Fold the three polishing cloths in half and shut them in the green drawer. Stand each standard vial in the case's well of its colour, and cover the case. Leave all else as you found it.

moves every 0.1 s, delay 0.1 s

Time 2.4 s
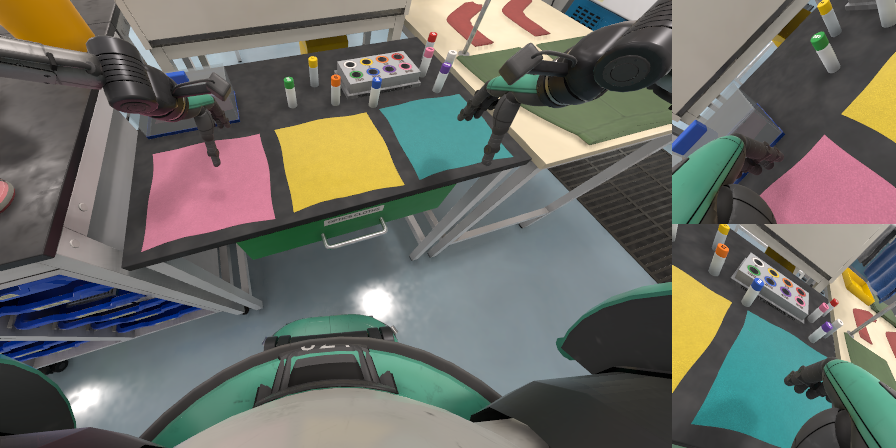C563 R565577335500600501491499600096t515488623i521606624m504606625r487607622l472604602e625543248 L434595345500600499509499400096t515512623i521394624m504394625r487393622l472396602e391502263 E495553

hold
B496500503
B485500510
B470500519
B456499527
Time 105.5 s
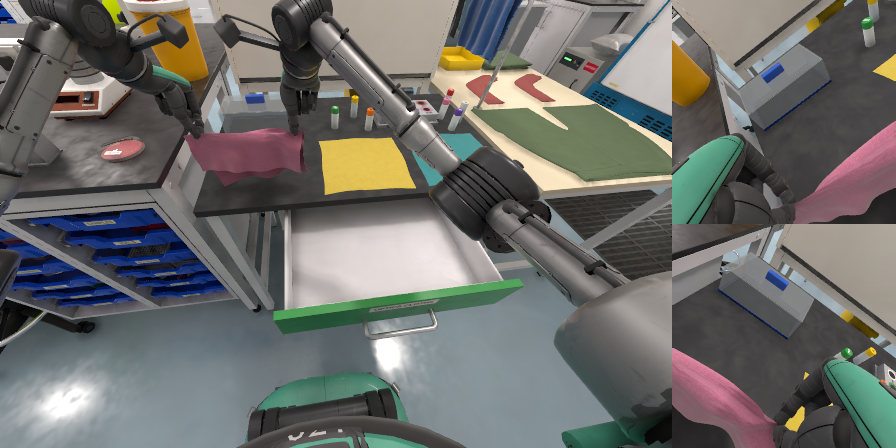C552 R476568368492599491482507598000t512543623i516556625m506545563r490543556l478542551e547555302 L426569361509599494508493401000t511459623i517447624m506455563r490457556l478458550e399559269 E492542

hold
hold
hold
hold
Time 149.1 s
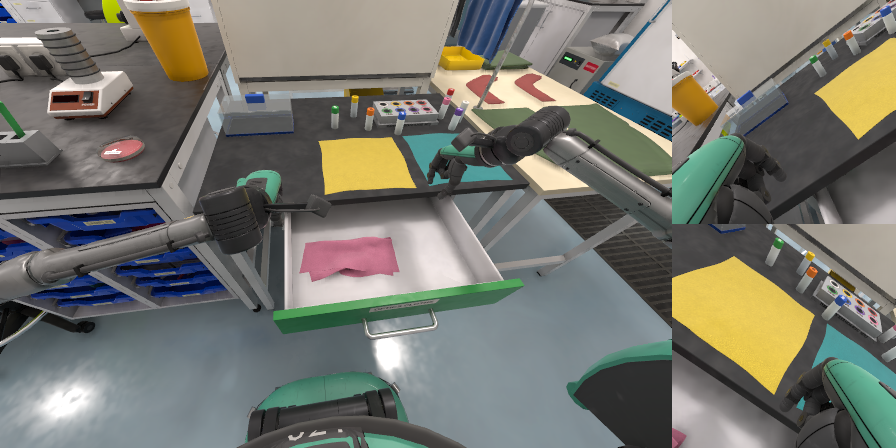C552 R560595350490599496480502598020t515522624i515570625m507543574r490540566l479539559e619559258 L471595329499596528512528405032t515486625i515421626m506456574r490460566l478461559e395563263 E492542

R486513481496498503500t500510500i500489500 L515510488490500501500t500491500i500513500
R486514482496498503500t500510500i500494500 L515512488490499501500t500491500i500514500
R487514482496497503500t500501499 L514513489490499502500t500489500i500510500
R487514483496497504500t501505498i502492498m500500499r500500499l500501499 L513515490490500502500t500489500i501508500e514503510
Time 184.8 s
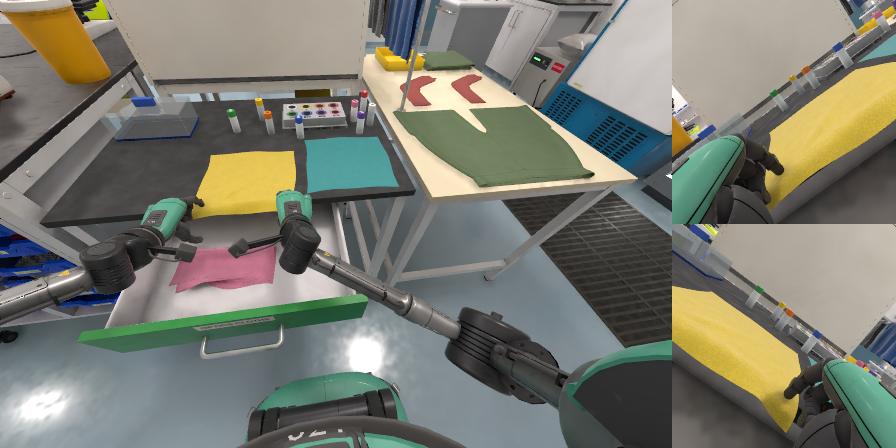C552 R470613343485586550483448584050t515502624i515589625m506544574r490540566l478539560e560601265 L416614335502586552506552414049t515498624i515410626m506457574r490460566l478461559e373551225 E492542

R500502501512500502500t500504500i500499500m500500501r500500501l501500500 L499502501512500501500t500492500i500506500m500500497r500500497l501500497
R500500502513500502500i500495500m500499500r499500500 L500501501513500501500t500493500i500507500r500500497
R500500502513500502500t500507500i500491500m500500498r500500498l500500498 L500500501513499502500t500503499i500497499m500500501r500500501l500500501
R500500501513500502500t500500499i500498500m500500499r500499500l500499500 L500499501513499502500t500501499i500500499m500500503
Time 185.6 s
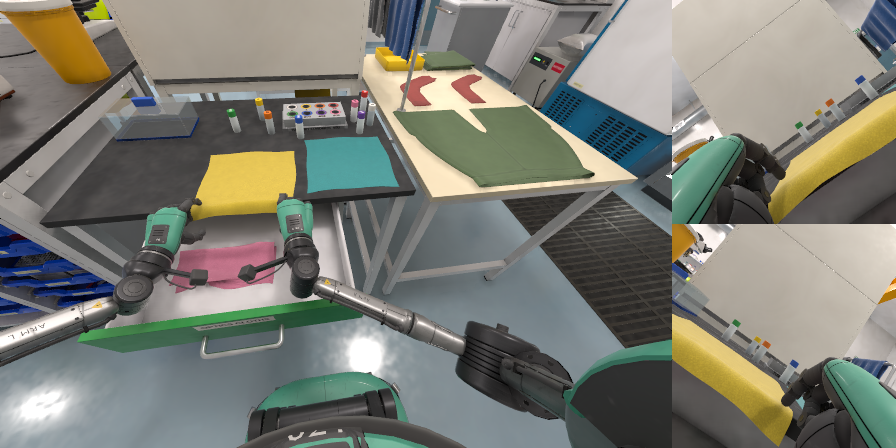C552 R470612345481565573486424564035t515512624i515581625m506543574r490540566l479539559e562603261 L415614337499565576504576435036t515488624i515418625m506456574r490460566l479461559e375558225 E492542

R500500501t500501500i500498500 Lt500497500i500505500m500500501
L500500501t500497500i500504500
R500500502t500505500i500495500m500500499l500500499 L500500501t500497500i500505500
Rt500502500i500498500m500501500l501500500 L500500501t500496500
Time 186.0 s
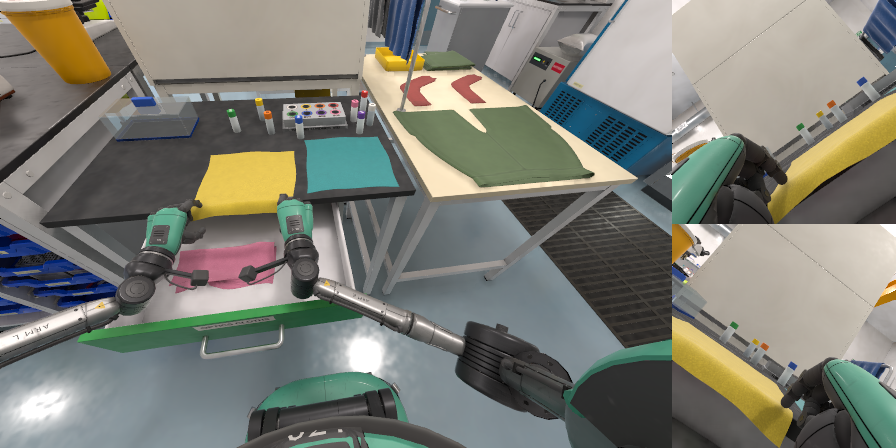C552 R469612345481565574486424564032t515514624i515578625m506543574r490540566l479539559e562603261 L415614338499565576504576435031t515485624i515423625m506456575r490460566l479461559e375558225 E492542

R500499501t500504500i500495500m500500501 L500499501t500496500i500505500
R500499501t500504500i500497500m500500501l500500501 L500499501t500496500
R500498501i500495500 L500498501t500496500i500504500
R500499501t500504500i500496500 L500499501t500496500i500503500
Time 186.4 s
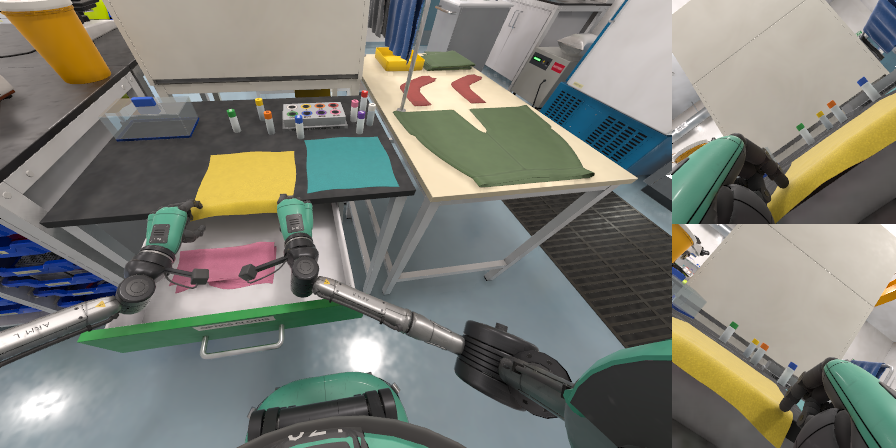C552 R469612346481565573486424564024t515519624i515572625m506543575r490540566l478539560e562603261 L415613338499565576504576435023t515480624i515428625m506456575r490460566l479461559e375558225 E492542

R500498501t500504500i500495500 L500499501t500496500i500504500
Rt500504500i500496500 L500499501t500496500i500504500
R500498500t500504500i500495500 L500498500t500496500i500505500
Rt500504500i500496500e501499504 L500498500t500496500i500505500
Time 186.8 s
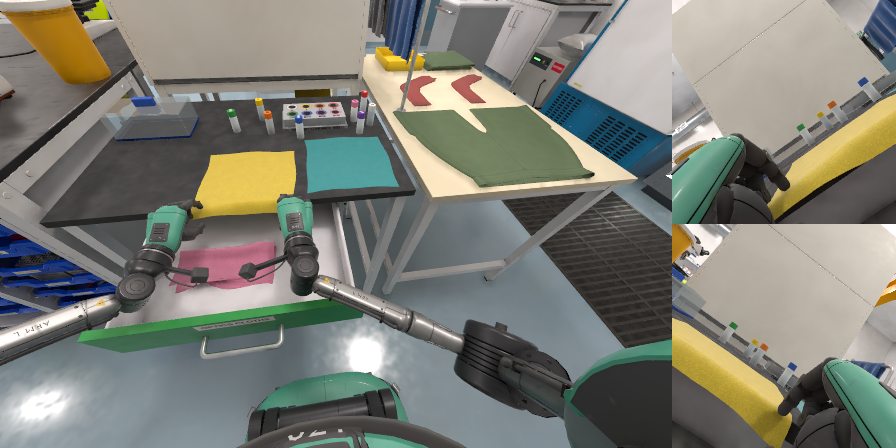C552 R469612346481565573486424564017t515524624i516567625m506543575r490540566l478539560e562603261 L415613338499565576504576435017t515476624i516432626m506456575r490460566l479461559e375558226 E492542

R500498500t500504500i500495500 L500498500t500496500i500505500
R500498500t500504500i500496500 L500498500t500496500i500505500
R500497500t500505500i500495500 L500498499t500495500i500506500
R501498499t500505500i500495500 Lt500495500i500507500
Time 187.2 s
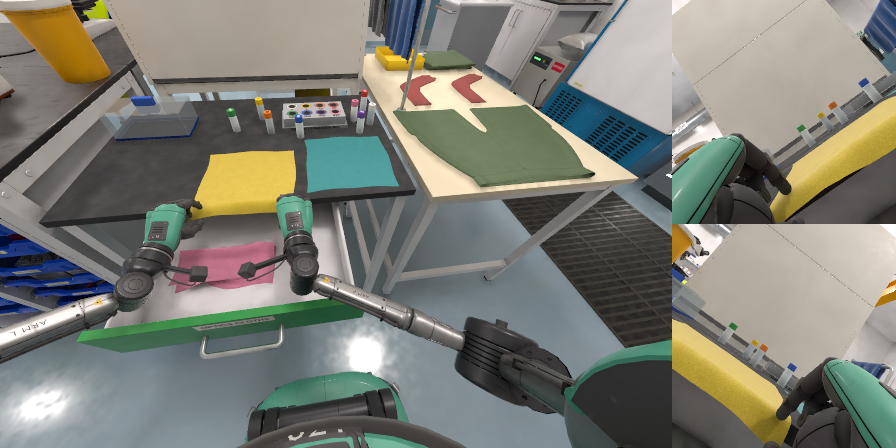C552 R469611346481565574486424564009t515529624i516562626m506543575r490540566l478539560e562602262 L415612338499565576504576435009t515471624i515437626m506456575r490460566l479461559e375557225 E492542

R501498499t499505500i500495500 L500499499t500496500i501507500
Rt500504500i501494500 L500499499t500495500i501508499
Rt500505500i501494500 Lt500495500i501508499
Rt500505500i501494500 Lt500495500i501507500
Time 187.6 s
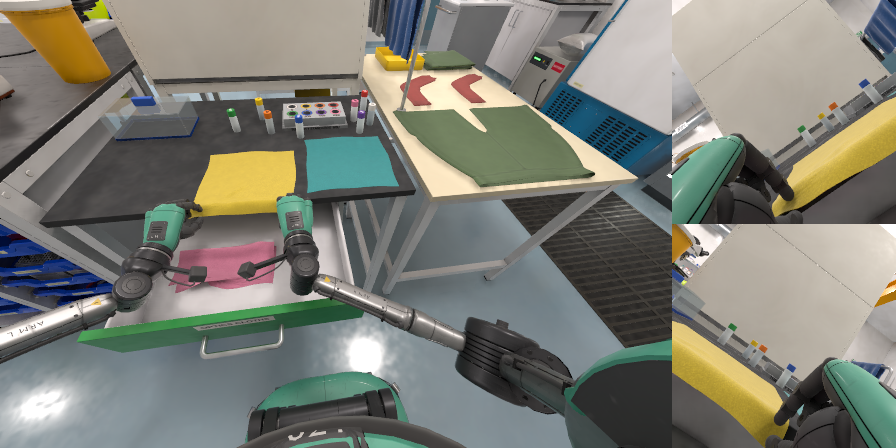C552 R470610346481565574486424564001t515534624i516556626m506543575r490540566l478539560e562602262 L415612338499565576504576435001t515466625i516444626m506456575r490460566l479461559e375557225 E492542

Rt500505500i500495500 Lt499495500i500505500
Rt500505500 Lt499495500i500505499
Rt500505500 Lt500495500i501506498
Rt500505500 Lt500494500
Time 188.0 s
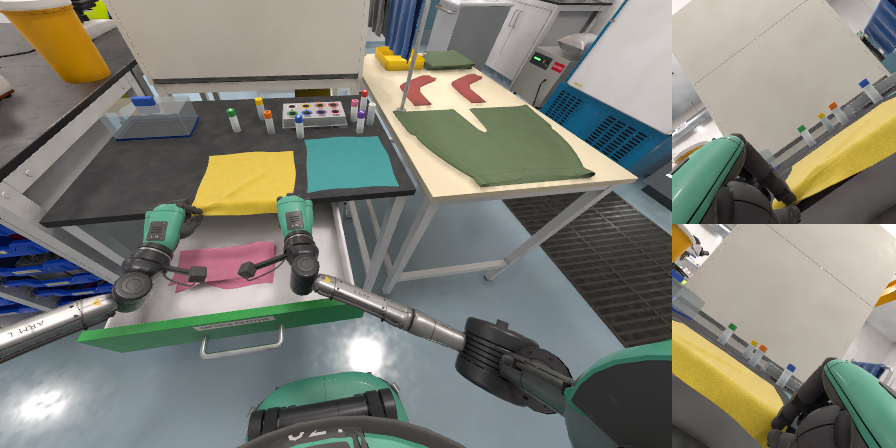C552 R470610346481565574486424564000t515539625i517551625m506543575r490540566l478539560e562602262 L415612338499565576504576435000t515463625i517450625m506456575r490460566l479461559e375557225 E492542

Rt500505499i501496499m500500499l501500499 Lt500492499i500502499
Rt500505498m500500497r500501498l501500498 Lt501490497i501507498m500500499r500500499
Rl500500497 Lt502485495i502512495m500500497r500500497l500500498
Rm500500497r500501498 Lt502481493i503517493
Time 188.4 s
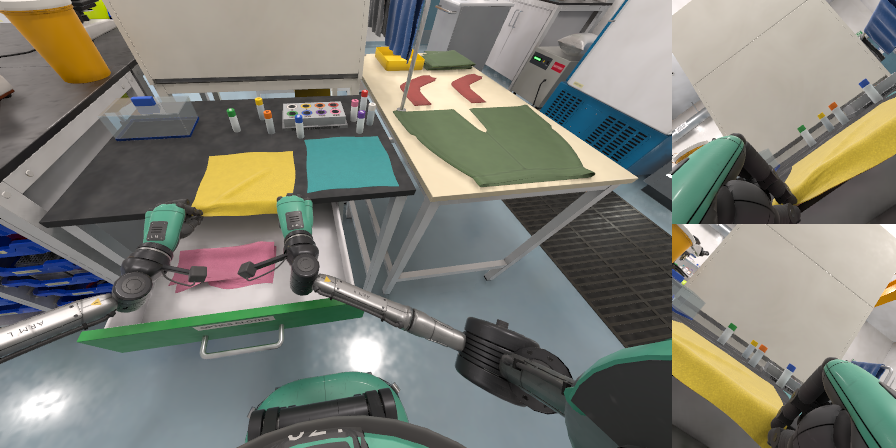C552 R470610346481565574486424564000t515539625i517551625m506544572r490541564l479539558e562602262 L415612338499565576504576435000t514461625i517450625m506456573r490460565l479461559e375557225 E492542

Rt500505498i500495498m500500498r500500498 Lm500500497r500500497l501500497
Rm500500498r500500498l501501499 Lm500500497r500500497
R499500498t500504499i500497499 Lm500500497r500500497l501499498
R499500496501500499500t500502499i501500500m500500501r500500501l500500501 Lm500500497r500500497l500499498
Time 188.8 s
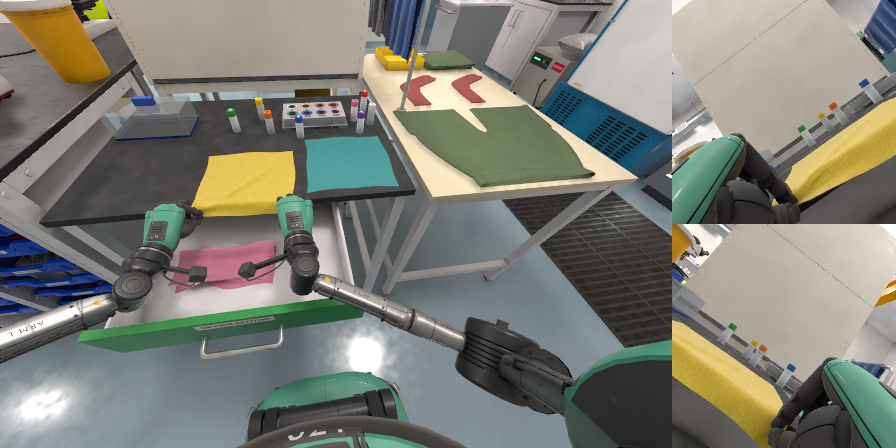C552 R469610345481565574486424564000t515540624i517551626m506544570r490541562l479540556e562602262 L415612338499565576504576435000t515461625i518451625m506456569r490460561l479460555e375557225 E492542

R499501495t500496500i499507500m500500504r500499503l500499502 Lm500500497r500500497l500500498
R499501497501500500500i499508500l500499503 Lm500500497l500500498
R499501498t500495500m500500503r500500502 Lm500500497r500499497l500499498
R500501498t500496500i499505500r500500501 Lm500500497l500499498
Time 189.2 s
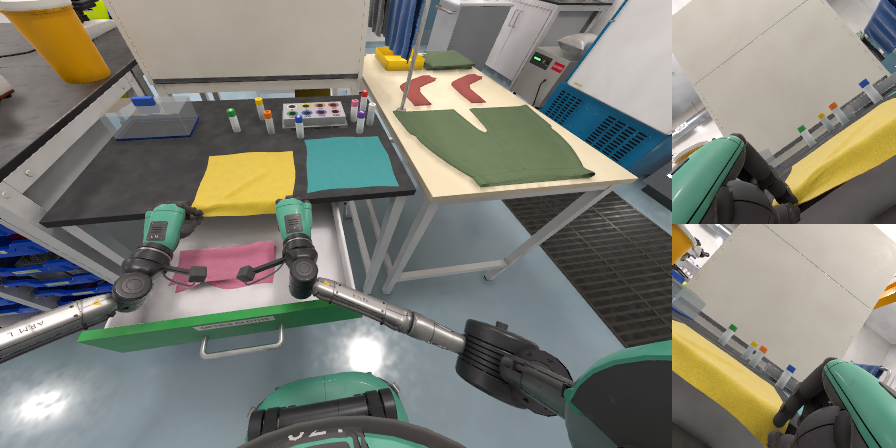C552 R469611344481564574486423563000t515536624i516558625m506544574r490540565l479539559e562602261 L415612338499565576504576435000t515461625i518451625m506456566r490460559l479460553e375557225 E492542

R500501498t500495500i499505500r500500501 Lm500500497l500499498
R500502499 Lm500499498r500499499
R500502500t500495500i499505500
R500502500i500504500 Lr499499499
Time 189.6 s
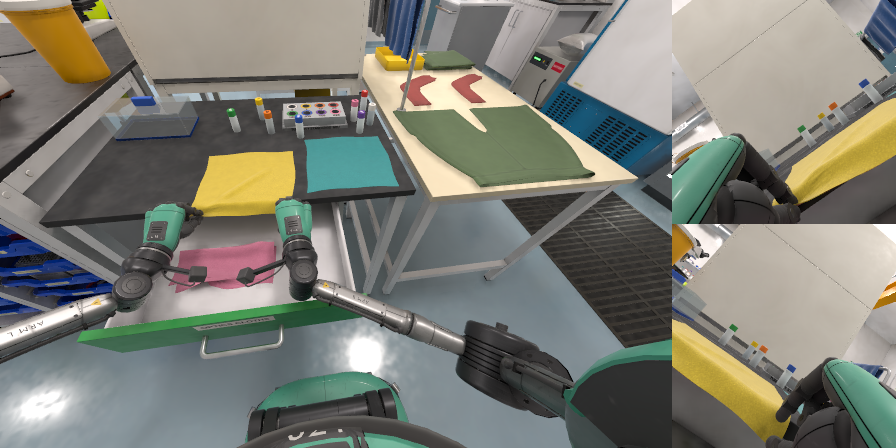C552 R469612344481564574486423563007t515531624i515563625m506544574r490540566l479539559e562603261 L415612338499565576504576435000t515461625i518451625m506455563r490459557l478459551e375557225 E492542

R500502501t501495500i500505500 Lr499499499
R499502502i500504500
R499502502t500495500i499505500 Lr500499499
R500502502i500504500
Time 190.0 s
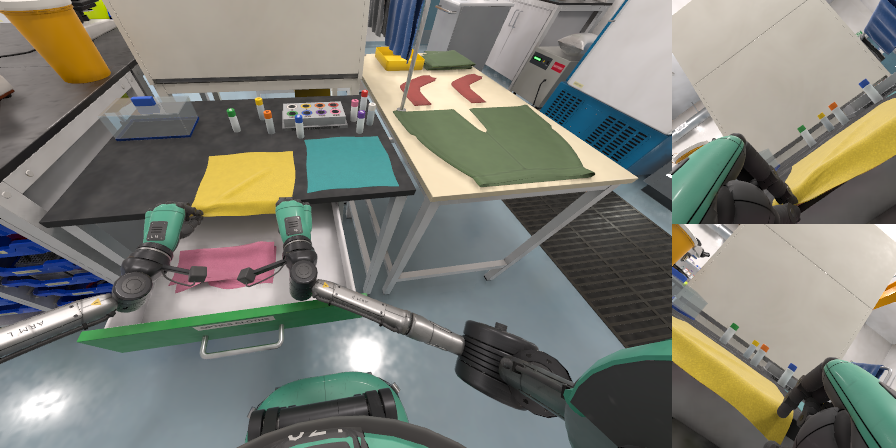C552 R469613344481564574486423563016t515525624i515569625m506544574r490540566l479539559e562603261 L415612338499565576504576435000t515461625i518451625m506455563r490458556l478459551e375557225 E492542

R500502502t500495500i500505500
R500501503i500504500
R499501503t500495500i500505500
R499501504
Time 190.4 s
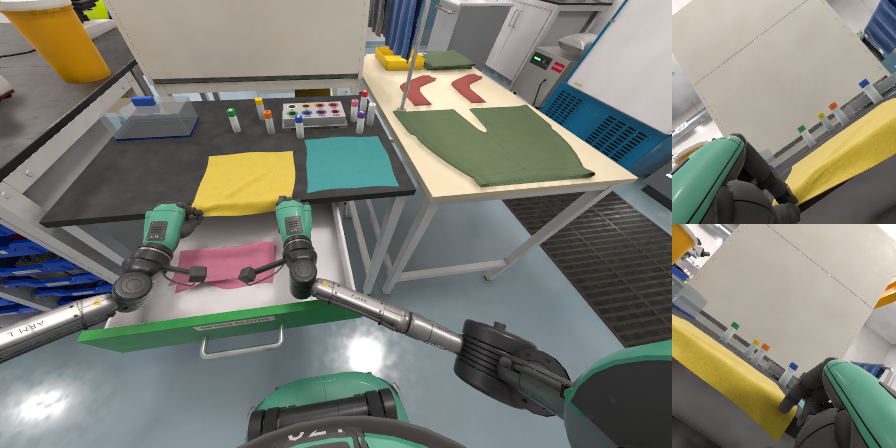C552 R469613345481564574486423563022t515520624i515572625m506544574r490540566l479539559e561603262 L415612338499565576504576435000t515461625i518451625m506455563r490457556l478459551e375557225 E492542

R499501505t500495500i500507500
R499502507t500497500i499509501
R499502509t500495500i499513501
R499503512t500493500i499519501
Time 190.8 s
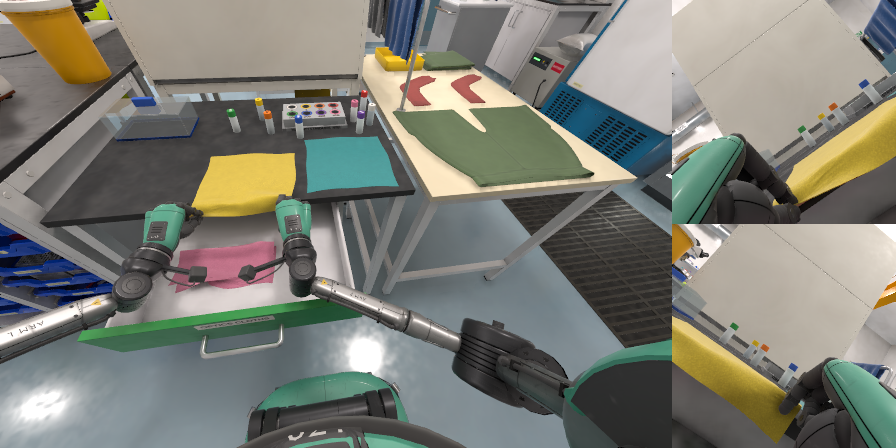C552 R468613347481563575486423562026t515515624i515569624m506543574r490540566l479539559e560602263 L415611338499565576504576435000t515461625i518451625m506455563r490457556l478459551e375557226 E492542

R498503516i500523501
R498504519i500527501
R497505522i500532501 L499502503500500500500
R497506525i500538501
